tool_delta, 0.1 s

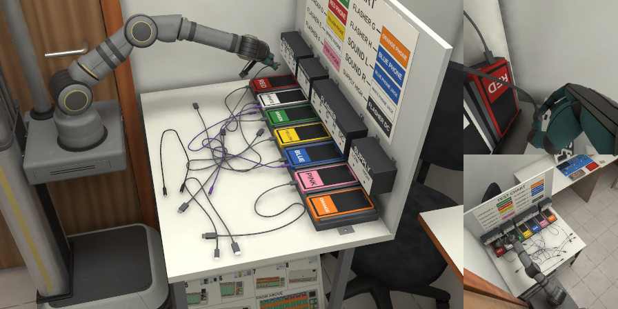R 134 834 1436, 67 72 18, -20 -6 98, 5, tips 14 27 90, 15 51 91, 6 38 52. Base. Camera 1760, -1 65 76, 100 1 0

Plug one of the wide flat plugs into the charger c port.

R493501508501499500495t501515493i503485490m500500500 B500500500
